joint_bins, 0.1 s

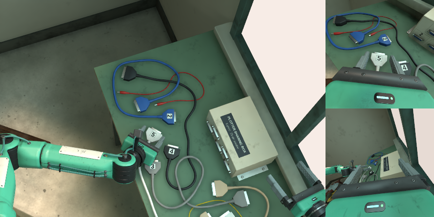R joints 10 48 10 108 -72 60 -28, 586 -356 251, 57 80 -19, 73 -60 -31, 110. L joints 45 30 -75 114 -2 -77 -107, 602 60 35, 82 -8 -57, -11 -99 -1, 62. Torso joints 617. Camera 98 -129 1584, 36 12 -93, 40 -91 4

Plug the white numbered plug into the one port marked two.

128 128 128 128 128 128 128 255 127 128 128 126 127 130 129 144 128
